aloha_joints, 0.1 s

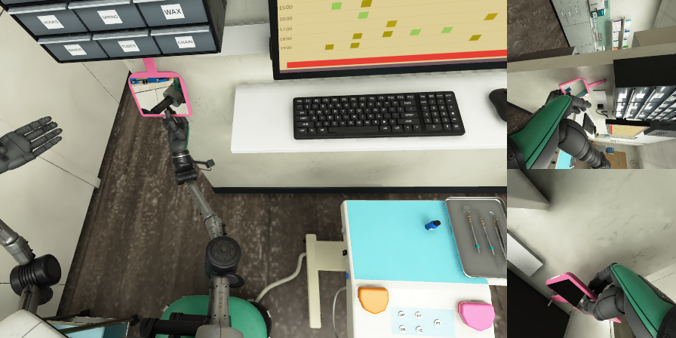R joints 78 1 -75 38 -89 -53 -48, 768 -10 1055, 27 19 94, 96 -4 -27, 9, tips 16 35 125, 20 59 125, 3 58 124, -10 40 66, -22 39 59. L joints 62 28 9 100 91 -75 99, 562 200 1258, 0 -92 39, -89 18 43, 96, tips 15 12 123, 21 -106 124, 4 -106 125, -13 -107 122, -28 -104 102. Torso joints 175. Camera 271 -369 1708, 41 12 -90, 4 -99 -11
[1.074, 0.486, 0.149, 1.740, 1.595, -1.311, 1.730, 1.00, 0.015, 0.012, 0.123, 0.021, -0.106, 0.124, 0.004, -0.106, 0.125, -0.013, -0.107, 0.122, -0.028, -0.104, 0.102, 1.358, 0.016, -1.308, 0.668, -1.550, -0.931, -0.841, 0.09, 0.016, 0.035, 0.125, 0.020, 0.059, 0.125, 0.003, 0.058, 0.124, -0.010, 0.040, 0.066, -0.022, 0.039, 0.059, 0.175]

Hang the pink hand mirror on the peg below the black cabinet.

[1.075, 0.486, 0.149, 1.741, 1.595, -1.311, 1.730, 1.00, 0.015, 0.012, 0.123, 0.021, -0.106, 0.124, 0.004, -0.106, 0.125, -0.013, -0.107, 0.122, -0.028, -0.104, 0.102, 1.335, 0.047, -1.293, 0.733, -1.524, -0.908, -0.891, 0.34, 0.016, 0.022, 0.125, 0.022, 0.073, 0.126, 0.005, 0.072, 0.125, -0.009, 0.040, 0.066, -0.021, 0.039, 0.059, 0.175]
